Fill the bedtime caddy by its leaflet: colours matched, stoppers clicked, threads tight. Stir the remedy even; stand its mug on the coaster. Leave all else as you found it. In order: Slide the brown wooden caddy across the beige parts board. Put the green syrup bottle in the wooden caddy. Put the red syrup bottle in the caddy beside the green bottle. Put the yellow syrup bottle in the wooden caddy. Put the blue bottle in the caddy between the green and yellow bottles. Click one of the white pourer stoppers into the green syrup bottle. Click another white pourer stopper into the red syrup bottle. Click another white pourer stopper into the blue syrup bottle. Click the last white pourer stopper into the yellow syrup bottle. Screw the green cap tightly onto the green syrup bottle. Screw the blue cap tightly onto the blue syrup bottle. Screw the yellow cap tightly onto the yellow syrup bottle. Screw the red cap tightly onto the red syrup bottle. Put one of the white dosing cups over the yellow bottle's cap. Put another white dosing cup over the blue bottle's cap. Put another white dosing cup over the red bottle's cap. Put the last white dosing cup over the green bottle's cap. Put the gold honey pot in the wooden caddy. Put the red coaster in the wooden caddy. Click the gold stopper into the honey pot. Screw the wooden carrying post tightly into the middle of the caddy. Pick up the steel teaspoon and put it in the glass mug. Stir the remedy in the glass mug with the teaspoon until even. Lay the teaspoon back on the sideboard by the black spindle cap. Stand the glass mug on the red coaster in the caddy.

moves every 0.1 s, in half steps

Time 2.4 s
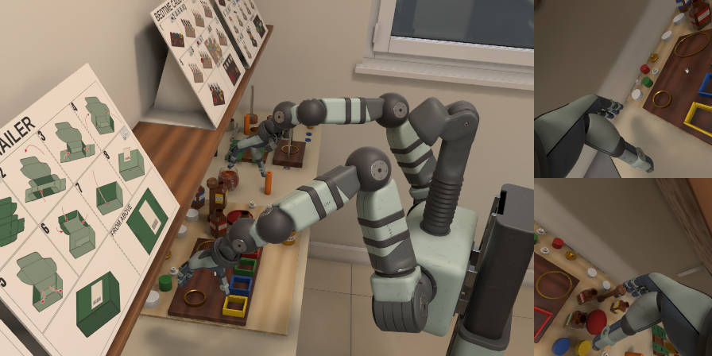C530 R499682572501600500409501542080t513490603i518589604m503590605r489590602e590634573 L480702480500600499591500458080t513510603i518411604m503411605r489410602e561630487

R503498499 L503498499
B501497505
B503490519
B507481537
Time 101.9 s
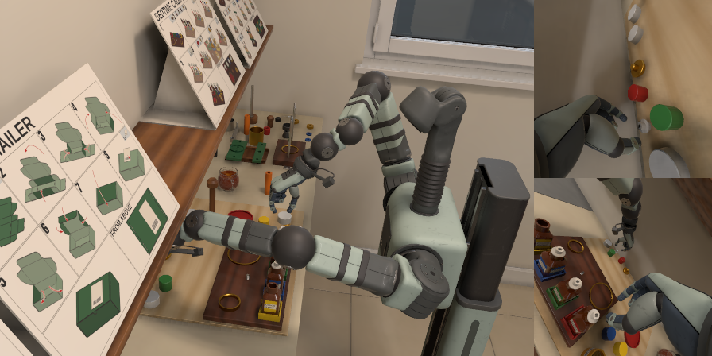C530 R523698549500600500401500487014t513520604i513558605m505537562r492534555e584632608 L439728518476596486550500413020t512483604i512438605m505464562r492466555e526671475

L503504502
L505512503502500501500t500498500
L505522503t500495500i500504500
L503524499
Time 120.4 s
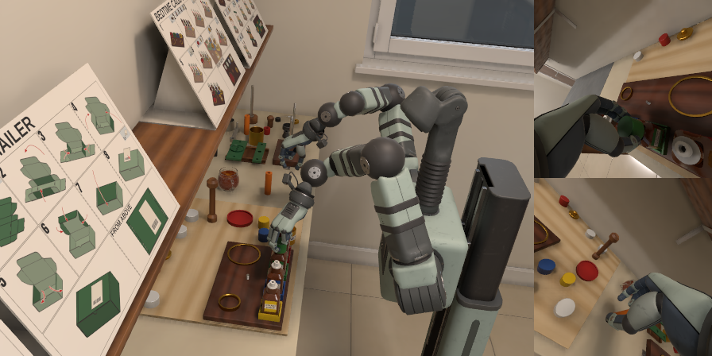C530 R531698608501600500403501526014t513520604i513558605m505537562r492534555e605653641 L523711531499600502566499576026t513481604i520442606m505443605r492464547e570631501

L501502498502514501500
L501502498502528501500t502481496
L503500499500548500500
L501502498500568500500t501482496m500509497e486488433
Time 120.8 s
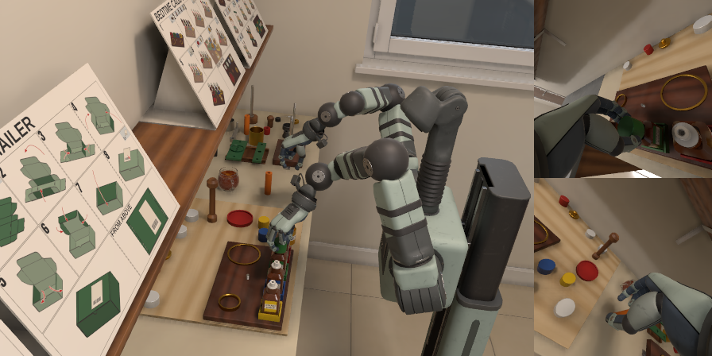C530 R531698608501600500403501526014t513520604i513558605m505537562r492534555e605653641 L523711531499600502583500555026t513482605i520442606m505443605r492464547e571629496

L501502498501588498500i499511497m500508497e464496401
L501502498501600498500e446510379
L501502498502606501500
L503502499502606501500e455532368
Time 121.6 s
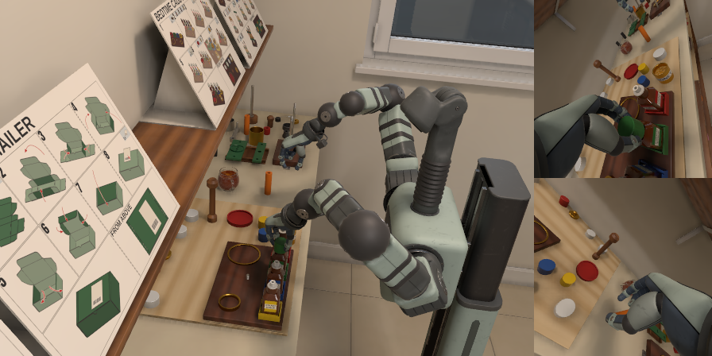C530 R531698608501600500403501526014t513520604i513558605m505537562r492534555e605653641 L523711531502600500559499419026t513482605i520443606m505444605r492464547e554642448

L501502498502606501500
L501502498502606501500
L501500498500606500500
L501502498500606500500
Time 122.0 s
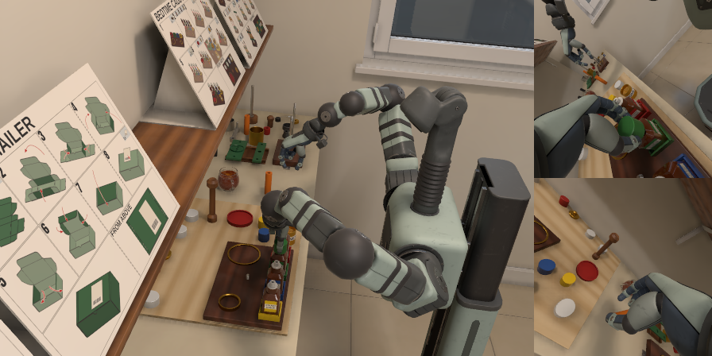C530 R531698608501600500403501526014t513520604i513558605m505537562r492534555e605653641 L523711531502600499483499402026t513482605i521443606m505444605r492464547e548649444

L503502499500604500500
L503502499500600500500
L503502499500588500500
L501502498500572500500t500486497i498508498m500505499
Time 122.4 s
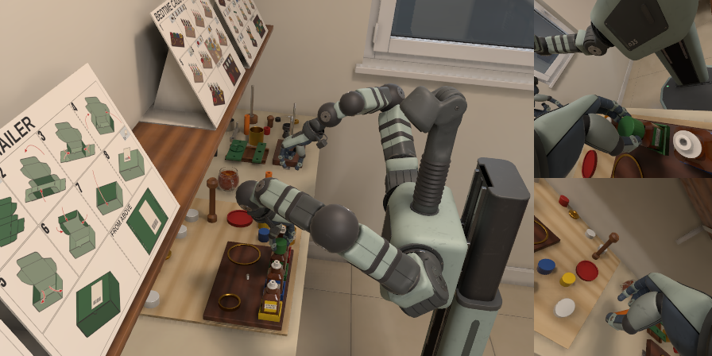C530 R531698609501600500403501526014t513520604i513558605m505537562r492534555e605653641 L523711532501600498423500436026t513482605i520443606m505444605r492464547e543647459

L501500498499548502500t500495499i499503499m500502499
L502500497499528502500t500501500i501500500m500500499
L502500497500514500500i501500500m500499500
L501500498500502500500t500501500i500499500
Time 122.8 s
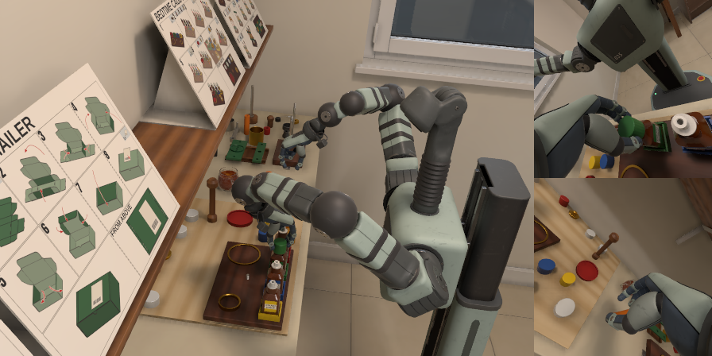C530 R531698608501600500403501526014t513520604i513558605m505537562r492534555e605653641 L523711532501600498412500452030t514484605i521441606m505442605r492464547e543645467

L501500498500488500500m500499500
L502500497502474501500t500503500i500497500m500497500
L502498497503452502500t500505500i500492500m500493500r500501502
L504498498503430502500t499505500i499492500m500491500r500501504
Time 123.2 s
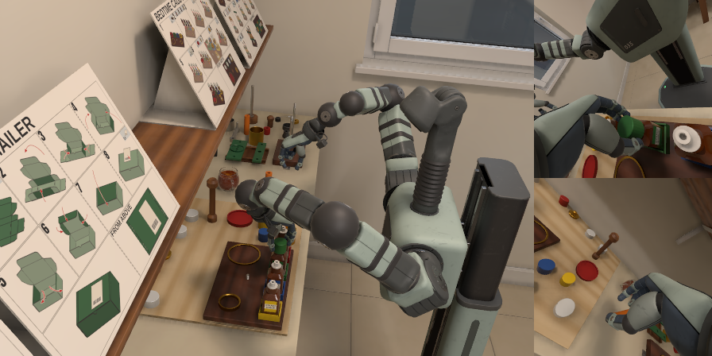C530 R531698609501600500403501526014t513520604i513558605m505537562r492534555e605653641 L523711532500600499429500430038t513487605i521435606m505437605r492465548e543646461

L504498498502412501500i499495499m500494500r500502505e511526416
L504498498500400500500t499501499r500501505
L503498499500392500500r500500504
L502496501502392501500r500500503
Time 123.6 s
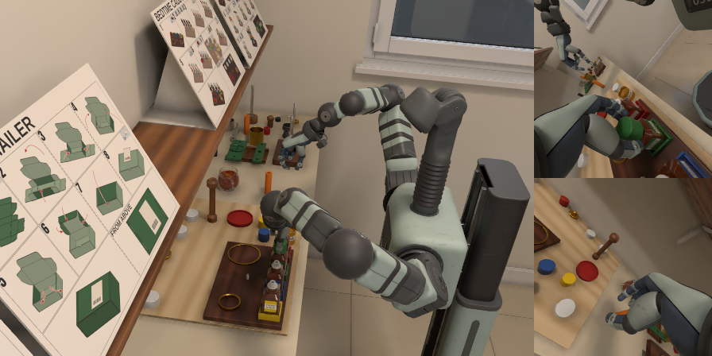C530 R531697608501600500403501526014t513520604i513558605m505537562r492534555e605653641 L523711531500600499496499400044t512489604i520432605m505433605r492466554e548650444

L502498501503392499500
L500498500501390498500
L500498500500390500500e527446551
L500498500500390500500
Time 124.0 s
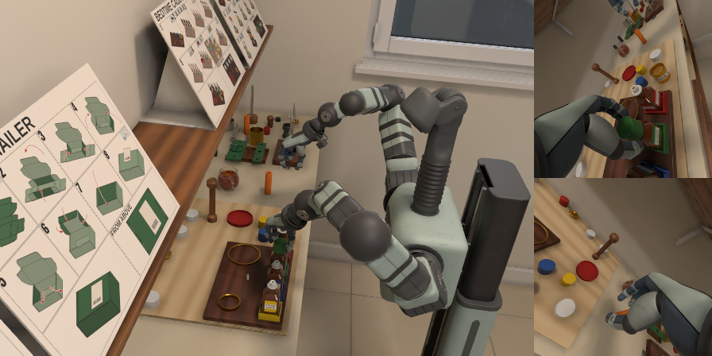C530 R531697608501600500403501526014t513520604i513558605m505537562r492534555e605653641 L523711531500600500570500429044t512489604i520432605m505433605r492466555e555642447

L500500500500392500500
L500500500500392500500
L500500500500390500500
L501500498500390500500e526482632
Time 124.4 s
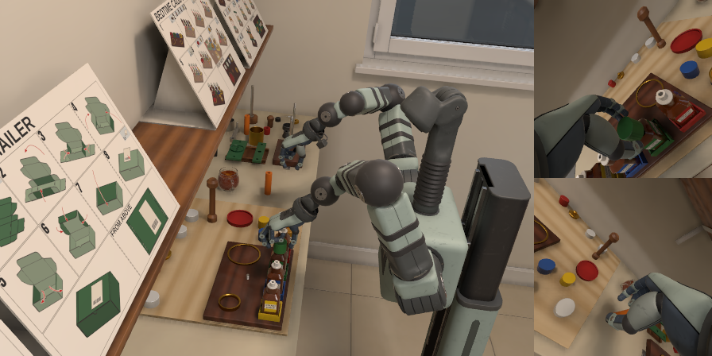C530 R531698609501600500403501526014t513520604i513558605m505537562r492534555e605653641 L523711532500600500599500513044t512489604i520432605m505433605r492466555e564629480

L501500498500392500500
L502500497500398500500t500498500i500502500m500501500
L502500497500412500500t500495500i500505500m500505500e519516593
L502500497500428500500e527514579
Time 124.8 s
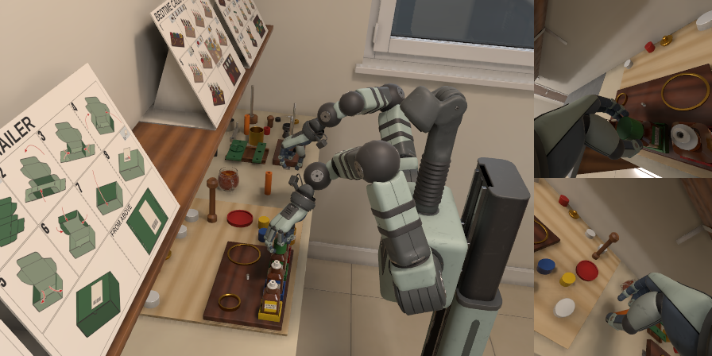C530 R531698609501600500403501526014t513520604i513558605m505537562r492534555e605653641 L523712532500600500574500568038t512486604i520435605m505435605r492466555e567631497

L502498497500450500500t500495500i500504500m500505500
L501498498500470500500i500504500m500504500
L499500497500486500500t500497500i500504500m500504500
Lt500497500m501504500
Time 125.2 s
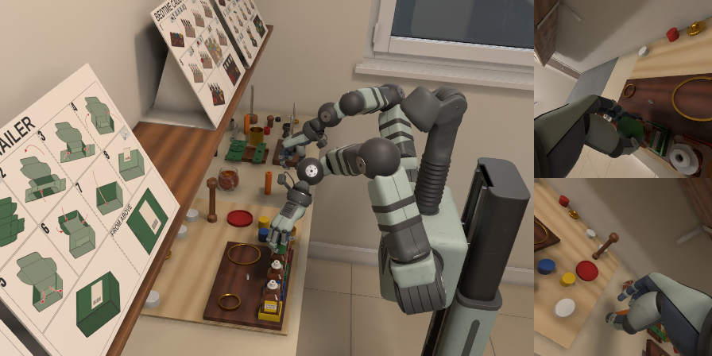C530 R531698608501600500403501526014t513520604i513558605m505537562r492534555e605652641 L523711532500600500558500581030t512483604i520440605m505440605r492466555e569633505

Lt500502500i500504500m501504500
Lm500499500
Li500504500m500499500
Lt501493500i500501500m500503499
Lt501488498i499503499m500506498r500500498
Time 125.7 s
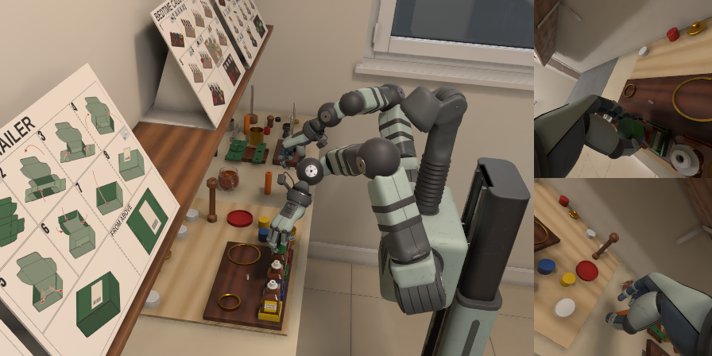C530 R531698608501600500403501526014t513520604i513558605m505537562r492534555e605653641 L523711532500600500558500581030t512484604i520443605m505441605r492466555e569633505

Lt501492499i499501499m500504499
L503498499500502500500t501491499i499504499m500505499r500500497
L503498499500514500500t501490498i500505499m499506498
L501500498500528500500r500500498
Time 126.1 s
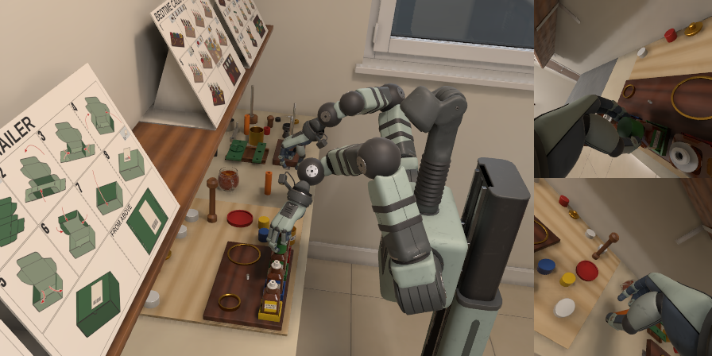C530 R531698609501600500403501526014t513520604i513558605m505537562r492534555e605653641 L523711532500600500562500578028t513482604i520442605m505442605r492466552e569633504

L501500498502548501500t500489498i500506499m500507498r500500498
L500500500502570501500r500500498
L502500501501588498500e481484412
L502500501501602498500t499488498r500500498
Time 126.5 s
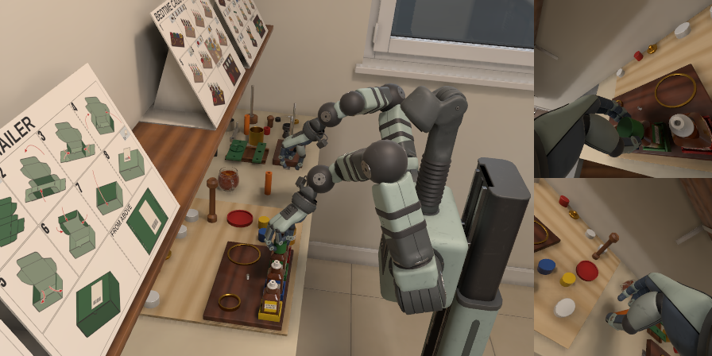C530 R531698608501600500403501526014t513520604i513558605m505537562r492534555e605653641 L523711532500600500592500540027t513482604i520443605m505443605r492466550e568629490

L502502501502608501500e468504378
L504500500502608501500t500487497r500499498
L504500500502606501500t500485497i499506499m500507498
L504502498502606501500t501484496i499507498m500508497
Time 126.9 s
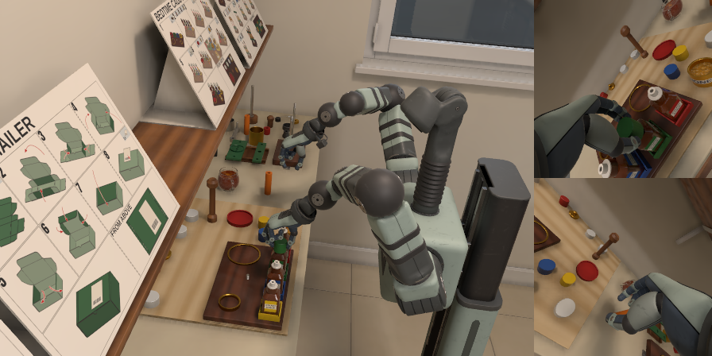C530 R531698608501600500403501526014t513520604i513558605m505537562r492534555e605653641 L523711533500600500592500461027t512482604i520443605m505442605r492465548e561632463

L504502498500608500500t501483496i499508498m499509497r500499499e453566388
L504500498499608502500
L503500499502608501500
L503500499502610501500
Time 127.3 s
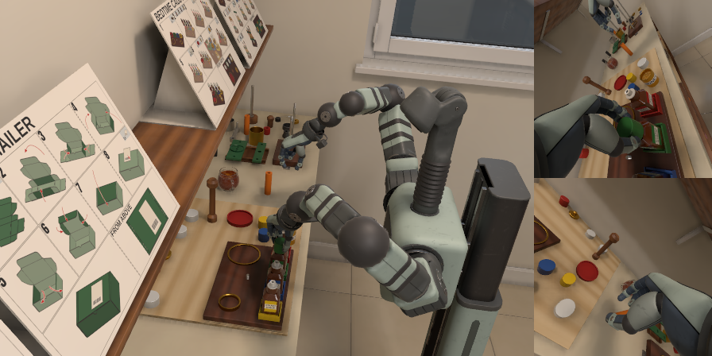C530 R531698608501600500403501526014t513520604i513558605m505537562r492534555e605653641 L523711532500600500536500407026t512482604i520443605m505443605r492464547e553645444

L501500498501608503500
L501500498501608503500
L504500498502608501500
L504500498500604500500
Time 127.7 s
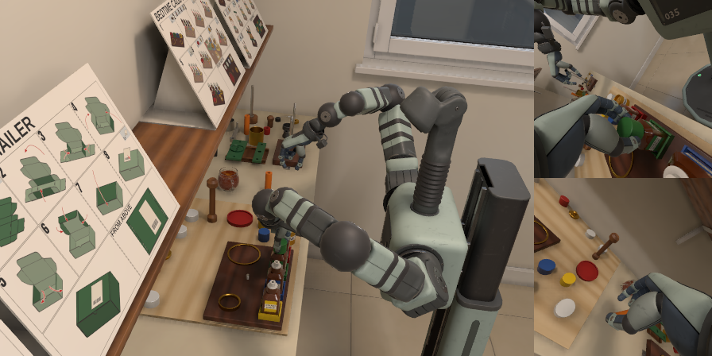C530 R531698608501600500403501526014t513520604i513558605m505537562r492534555e605653641 L523711532500600501456501410026t512482604i520443605m504443605r492464547e546648450

L503500499499590502500
L503500499500574500500t500487497i499506498m501506498r500499500
L504500498500550500500t500496499i500502499m500502499r500499500
L502500497500530500500t500501500i500499500m499500500r500501500
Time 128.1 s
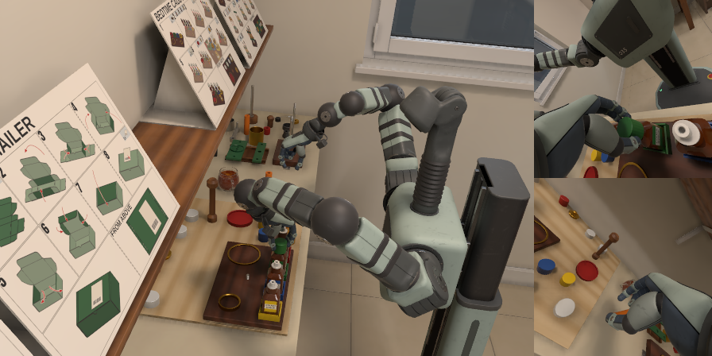C530 R531698609501600500403501526014t513520604i513558605m505537562r492534555e605653641 L524711532501600500415501447027t512483604i520443605m505443605r492464547e543645464

L501500498500514500500m499499500r500501500
L503500499500502500500i500499500m500499500
L503500499500488500500t499500500i500499500m500498500
L501498498500474500500t500502500i500497500m500497500
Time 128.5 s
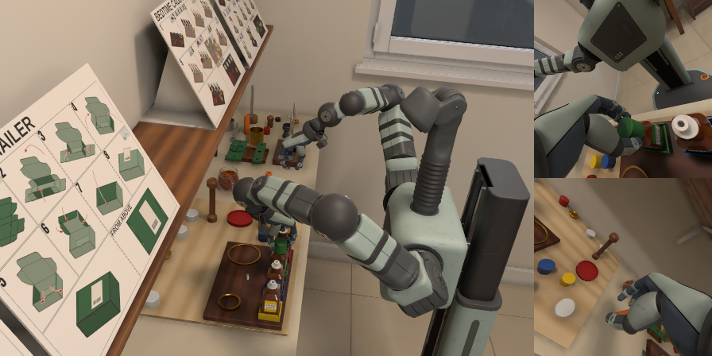C530 R531698609501600500403501526014t513520604i513558605m505537562r492534555e605653641 L524711532501600500414501449030t512485604i520442605m504441605r492465547e543645465

L501498498500452500500t500506500i500492500m500492500r500501502
L501496498500430500500t500507500i500492500m501493500r500501504
L501496498500412500500t500504500r500501505
L501498498500400500500t501500500r500501505
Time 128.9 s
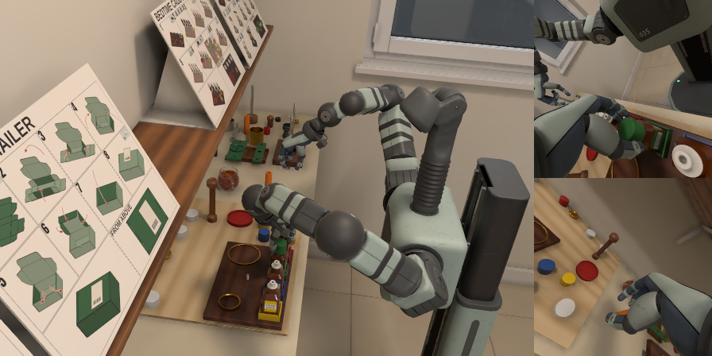C530 R531698608501600500403501526014t513520604i513558605m505537562r492534555e605653641 L523711532500600500448500414044t512491605i520434605m505434605r492466551e546647452

L501498498500394500500t500498500r500500504e528506438
L500498500500392500500t500498500r500500503
L500498500500390500500
L502498501500390500500
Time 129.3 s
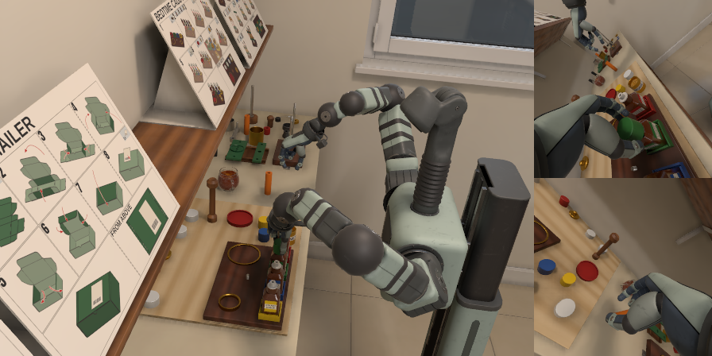C530 R531698608501600500403501526014t513520604i513558605m505537562r492534555e605653641 L523711532500600500527500404043t513489605i520433605m505433605r492466555e553645444

L502498501500392500500
L500500500500392500500e533440581
L500500500500392500500
L500500500501390498500
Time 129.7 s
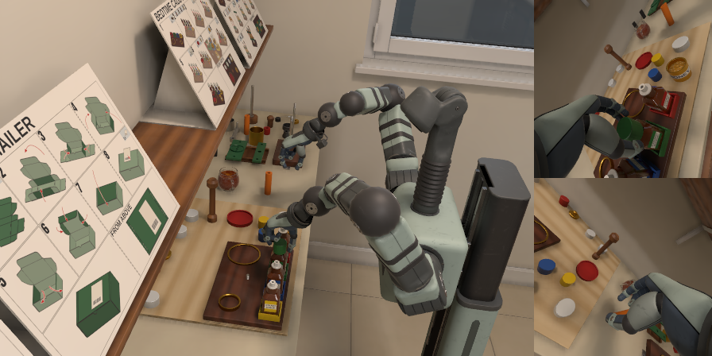C530 R531698608501600500403501526014t513520604i513558605m505537562r492534555e605653641 L523711532500600500588500453043t513489605i520433605m505433605r492466555e561633460

L500498500500390500500e521474629
L501498498500390500500
L501500498500392500500
L500500496500398500500t500498500i500501500m500502500
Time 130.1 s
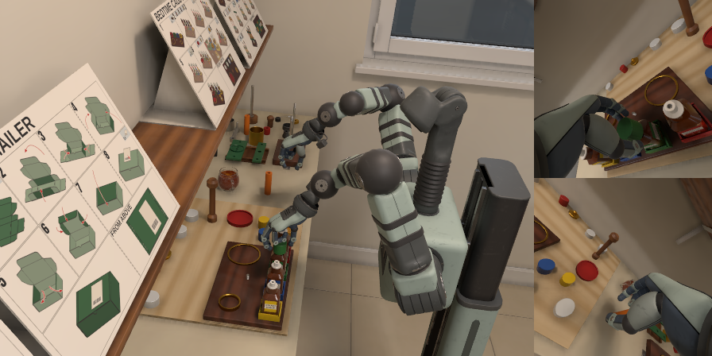C530 R531698609501600500403501526014t513520604i513558605m505537562r492534555e605653641 L523711532500600500595500532043t513489605i520433605m505433605r492466555e566629487

L502500497500410500500t500495500i500505500m500505500e520516596
L504500498500428500500t500495500m500505500e523516579
L503498499500452500500t500495500i500505500m500505500
L501500498500470500500t500496500i499504500m500505500
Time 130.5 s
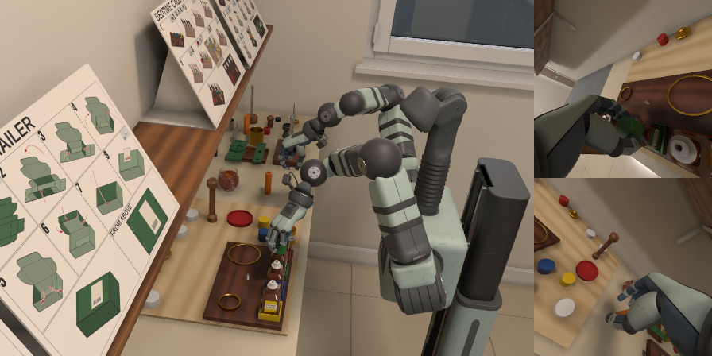C530 R531698609501600500403501526014t513520604i513558605m505537562r492534555e605653641 L523711532500600500564500577033t513484605i520438605m505438605r492466555e569632503

L500500496500486500500t500496500i500504500m500505500
Lt500496500i500504500m500501500
Lt500501500i500504501
L503500499t500496499i499501500m500503499
